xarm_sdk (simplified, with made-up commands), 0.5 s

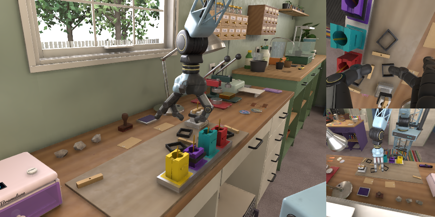R 721 34 103, 0 -1 -100, 77 64 -1, 41, tips 0 -34 161, 30 115 165, 0 30 164, -30 116 163. Camera 32 463 415, 86 -40 -32, -42 -91 1
arm.set_servo_cartesian([720.6, 34.4, 102.9, -179.6, 0.1, 129.5])
arm.set_gripper_position(229)
arm.move_thumb(0.0, -34.4, 161.2)
arm.move_index(30.3, 115.5, 164.7)
arm.move_middle(0.0, 29.9, 163.6)
arm.move_ring(-30.3, 116.2, 163.1)

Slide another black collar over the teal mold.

arm.set_servo_cartesian([795.9, -1.4, 39.9, -179.4, 0.5, 135.1])
arm.set_gripper_position(295)
arm.move_thumb(0.0, -38.7, 162.0)
arm.move_index(30.3, 125.2, 156.7)
arm.move_middle(0.0, 37.2, 164.2)
arm.move_ring(-30.3, 124.3, 156.8)
